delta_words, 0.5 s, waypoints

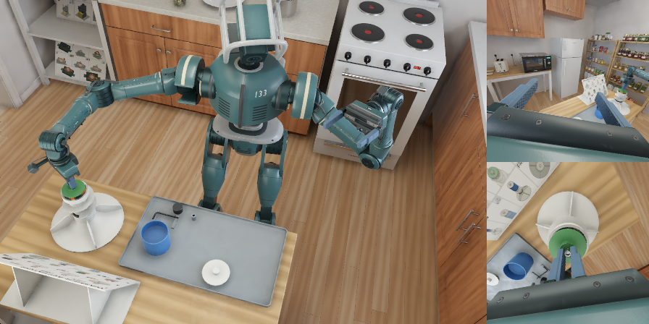R -543 1151 878, 0 100 0, -73 0 68, 11. L 314 816 820, -75 7 -65, -64 17 75, 110. Base. Camera 1394, 3 76 65, 100 -4 0

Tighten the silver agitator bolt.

R down 1 away 1 cw 69 tipleft 1 close 11 L right 0 B500500500
